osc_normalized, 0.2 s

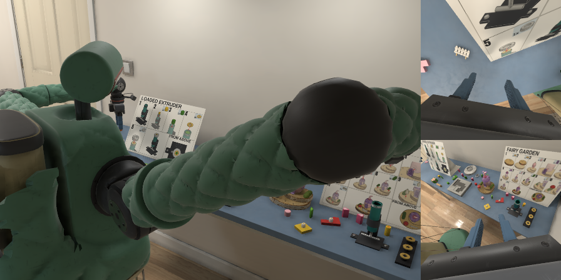R 629 -473 390, 40 60 -70, 84 -55 0, 35. L 557 815 139, 0 0 -100, -32 -95 0, 64. Base. Camera -304 -910 795, 61 71 -36, 77 -64 2

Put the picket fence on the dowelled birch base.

[0.000, 0.000, 0.000, 0.000, 0.000, 0.000, 0.37, 0.041, 0.260, -0.095, 0.003, -0.002, -0.062, -0.16, 0.000, 0.000, 0.000]
